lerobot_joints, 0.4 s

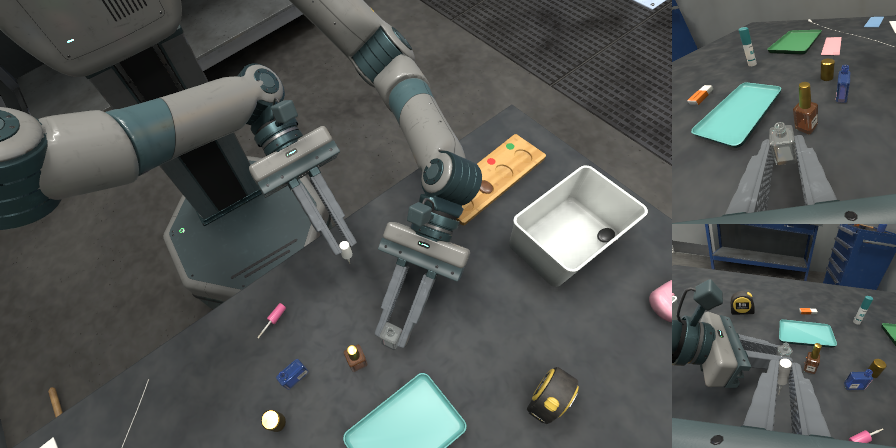R joints 90 -8 -117 104 -149 96 -55, 623 141 137, 86 0 -50, 0 -100 0, 14. L joints 33 27 -27 80 78 -56 131, 752 142 28, 45 -74 -51, -85 -52 0, 27. Torso joints 720. Camera 920 53 724, -49 14 -86, 50 85 -14
{"right_j1.pos": 90.2, "right_j2.pos": -8.5, "right_j3.pos": -117.1, "right_j4.pos": 104.3, "right_j5.pos": -149.5, "right_j6.pos": 95.6, "right_j7.pos": -55.2, "right_grip.pos": 11, "left_j1.pos": 33.2, "left_j2.pos": 26.8, "left_j3.pos": -26.7, "left_j4.pos": 79.9, "left_j5.pos": 78.1, "left_j6.pos": -55.9, "left_j7.pos": 130.7, "left_grip.pos": 21, "t1.pos": 720.2}

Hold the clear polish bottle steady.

{"right_j1.pos": 90.2, "right_j2.pos": -8.4, "right_j3.pos": -117.1, "right_j4.pos": 104.3, "right_j5.pos": -149.5, "right_j6.pos": 95.6, "right_j7.pos": -55.2, "right_grip.pos": 7, "left_j1.pos": 31.0, "left_j2.pos": 30.9, "left_j3.pos": -26.1, "left_j4.pos": 83.2, "left_j5.pos": 90.4, "left_j6.pos": -67.0, "left_j7.pos": 117.7, "left_grip.pos": 17, "t1.pos": 720.3}
